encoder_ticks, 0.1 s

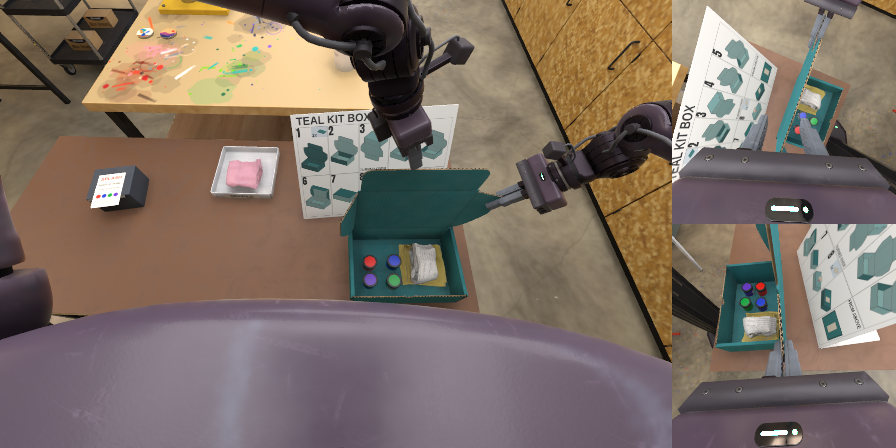R joints 84 71 -103 81 -65 40 9, 458 -339 205, -4 64 -76, 100 7 0, 2. L joints 124 9 -113 101 -45 20 -62, 456 -113 368, 12 -35 -93, -95 -32 0, 46. Torso joints 830. Base. Camera 119 0 740, 45 2 -89, 5 -100 0
3001,2854,878,2975,1309,2508,2151,2,3456,2153,765,3193,1533,2279,1348,46,830,0,0,2048

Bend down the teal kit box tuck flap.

3002,2853,878,2975,1307,2508,2150,0,3446,2108,751,3114,1546,2337,1267,46,830,0,0,2048
